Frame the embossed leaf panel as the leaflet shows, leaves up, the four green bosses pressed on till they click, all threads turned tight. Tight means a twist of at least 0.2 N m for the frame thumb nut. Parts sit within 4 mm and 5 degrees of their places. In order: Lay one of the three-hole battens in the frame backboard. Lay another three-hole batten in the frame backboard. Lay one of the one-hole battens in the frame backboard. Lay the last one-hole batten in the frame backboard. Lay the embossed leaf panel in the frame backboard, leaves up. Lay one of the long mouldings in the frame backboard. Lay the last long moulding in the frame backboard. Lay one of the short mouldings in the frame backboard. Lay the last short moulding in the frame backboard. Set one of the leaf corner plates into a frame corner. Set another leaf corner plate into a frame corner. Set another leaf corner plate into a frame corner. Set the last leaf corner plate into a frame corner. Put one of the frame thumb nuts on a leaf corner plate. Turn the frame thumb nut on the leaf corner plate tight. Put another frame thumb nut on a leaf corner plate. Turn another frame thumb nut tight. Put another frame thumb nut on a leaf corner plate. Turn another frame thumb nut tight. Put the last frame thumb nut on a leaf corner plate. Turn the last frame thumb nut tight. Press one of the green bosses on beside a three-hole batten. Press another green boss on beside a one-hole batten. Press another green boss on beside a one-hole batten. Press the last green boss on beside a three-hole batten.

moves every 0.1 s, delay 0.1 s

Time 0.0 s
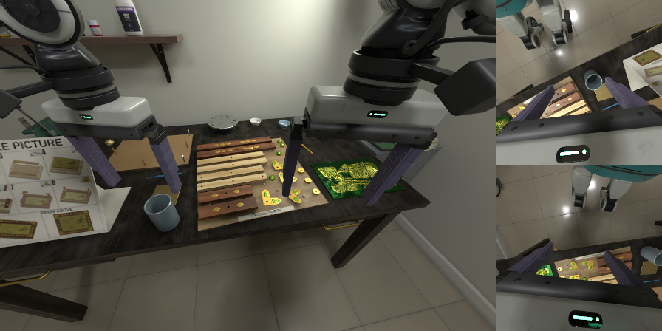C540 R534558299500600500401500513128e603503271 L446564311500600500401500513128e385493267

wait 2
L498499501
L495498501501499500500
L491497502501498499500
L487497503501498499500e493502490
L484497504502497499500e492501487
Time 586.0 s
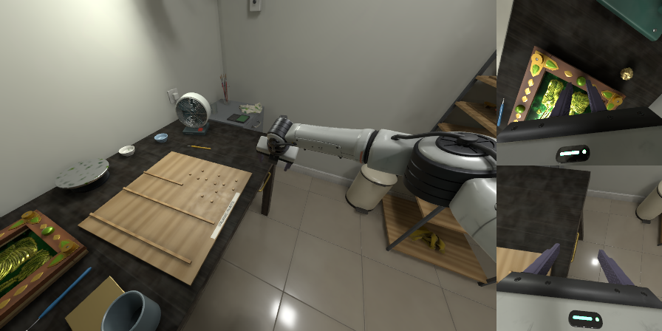C540 R526612385507585552593514466096e569537294 L314612241500600500402500480045e372541194

L539475524500500499536
L544478527500500499500e503497495
L544480528e502500497
L541481527
L534484521
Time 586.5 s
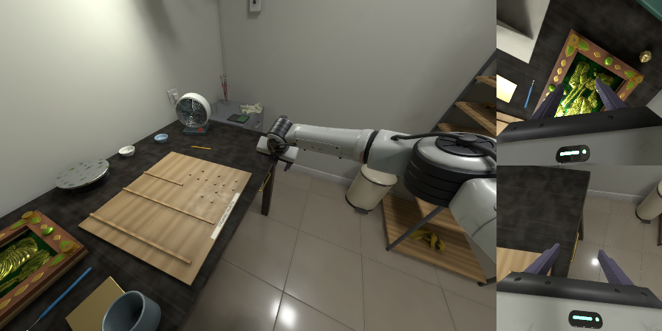C540 R526612385507585552593514466096e569538294 L336599256499600500402499479081e374539191

L526488516
L514494510
L505499503
hold
hold
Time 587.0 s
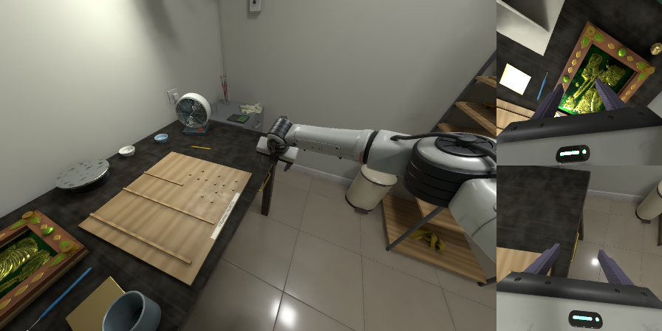C540 R526612385507585552593514466096e569538294 L343596260500600500402500480081e374538192

hold
hold
hold
hold
hold
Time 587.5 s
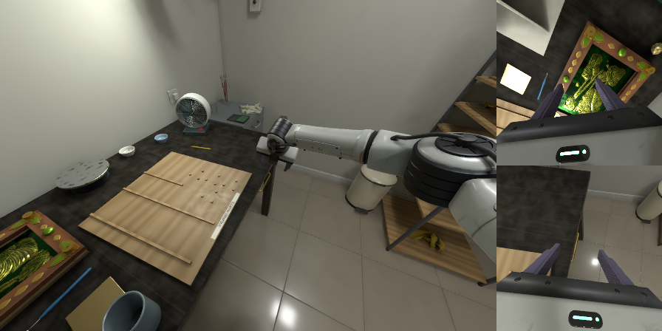C540 R526612385507585552593514466096e569538294 L343596260500600500402500480081e374538192

hold
hold
hold
hold
hold
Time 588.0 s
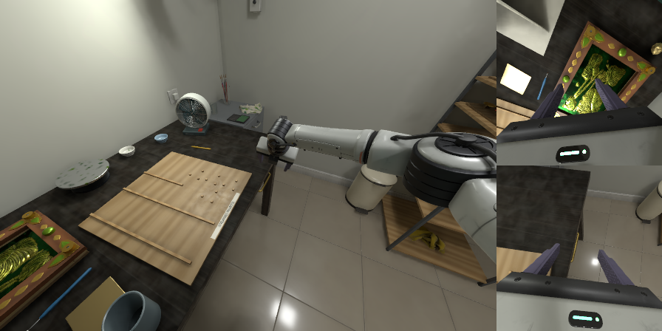C540 R526612385507585552593514466096e569538294 L343596260500600500402500480081e374538192

done
